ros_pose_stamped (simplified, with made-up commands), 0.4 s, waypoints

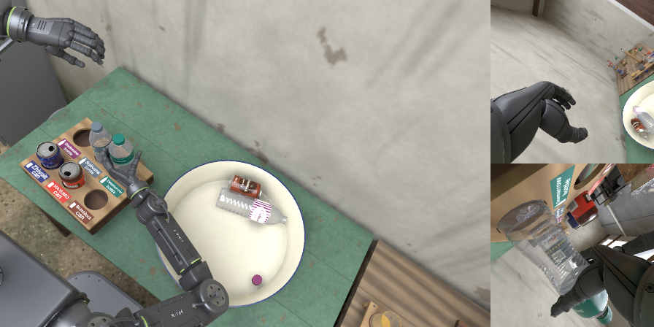R 480 119 178, 80 58 16, -57 81 -9, 81, tips 13 -7 104, 18 87 105, 4 86 105, -11 87 102, -24 86 86. L 473 151 537, 43 -45 -78, -27 76 -59, 45, tips 13 -11 104, 18 -68 105, 3 -68 105, -11 -69 102, -23 -70 92. Base. Camera 141 -340 1119, 50 14 -86, 54 -82 18
right_pose: {position: {x: 0.4797, y: 0.1191, z: 0.1781}, orientation: {x: -0.228, y: 0.607, z: 0.203, w: 0.734}}
right_gripper: {position: 0.0806}
right_thumb: {thumb_x: 0.0129, thumb_y: -0.0071, thumb_z: 0.1043}
right_index: {index_x: 0.0176, index_y: 0.0866, index_z: 0.1050}
right_middle: {middle_x: 0.0037, middle_y: 0.0861, middle_z: 0.1055}
right_ring: {ring_x: -0.0106, ring_y: 0.0873, ring_z: 0.1020}
right_little: {little_x: -0.0238, little_y: 0.0861, little_z: 0.0864}
left_pose: {position: {x: 0.4733, y: 0.1508, z: 0.5373}, orientation: {x: -0.196, y: 0.923, z: -0.282, w: 0.173}}
left_gripper: {position: 0.0450}
left_thumb: {thumb_x: 0.0131, thumb_y: -0.0106, thumb_z: 0.1043}
left_index: {index_x: 0.0177, index_y: -0.0682, index_z: 0.1053}
left_middle: {middle_x: 0.0035, middle_y: -0.0682, middle_z: 0.1052}
left_ring: {ring_x: -0.0109, ring_y: -0.0688, ring_z: 0.1023}
left_little: {little_x: -0.0228, little_y: -0.0701, little_z: 0.0921}
base: {forward: 0.0000, left: 0.0000, turn_left: 0.000}

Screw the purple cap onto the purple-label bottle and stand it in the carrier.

right_pose: {position: {x: 0.4763, y: 0.1174, z: 0.1780}, orientation: {x: -0.228, y: 0.607, z: 0.204, w: 0.734}}
right_thumb: {thumb_x: 0.0129, thumb_y: -0.0081, thumb_z: 0.1043}
right_index: {index_x: 0.0176, index_y: 0.0869, index_z: 0.1050}
right_middle: {middle_x: 0.0037, middle_y: 0.0863, middle_z: 0.1055}
right_ring: {ring_x: -0.0104, ring_y: 0.0872, ring_z: 0.1027}
left_gripper: {position: 0.0449}
left_thumb: {thumb_x: 0.0136, thumb_y: -0.0104, thumb_z: 0.1042}
left_index: {index_x: 0.0176, index_y: -0.0680, index_z: 0.1053}
left_middle: {middle_x: 0.0033, middle_y: -0.0685, middle_z: 0.1051}
left_ring: {ring_x: -0.0109, ring_y: -0.0690, ring_z: 0.1023}
left_little: {little_x: -0.0227, little_y: -0.0701, little_z: 0.0921}
base: {forward: -0.0001, left: -0.0001, turn_left: 0.000}
